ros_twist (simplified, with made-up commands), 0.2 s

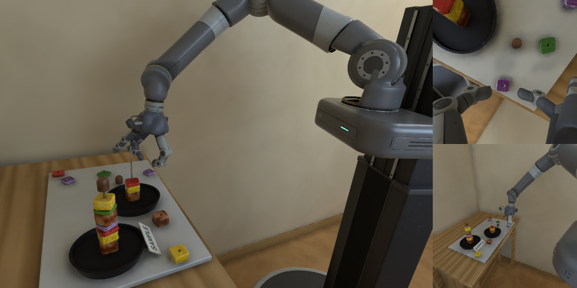R 659 -169 58, 12 9 -99, 76 -65 3, 47, tips 0 -37 158, 30 124 157, 0 34 160, -30 123 159. Base. Camera 548 671 443, -13 -93 -35, -99 11 7

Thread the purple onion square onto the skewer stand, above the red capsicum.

twist: {linear: {x: -0.005, y: -0.006, z: -0.070}, angular: {x: -0.04, y: 0.00, z: -0.09}}
gripper: {position: 0.047}
thumb: {thumb_x: 0.000, thumb_y: 0.000, thumb_z: 0.000}
index: {index_x: 0.000, index_y: 0.000, index_z: 0.000}
middle: {middle_x: 0.000, middle_y: 0.000, middle_z: 0.000}
ring: {ring_x: 0.000, ring_y: 0.000, ring_z: 0.000}
cmd_vel: {linear: {x: 0.000, y: 0.000}, angular: {z: 0.00}}
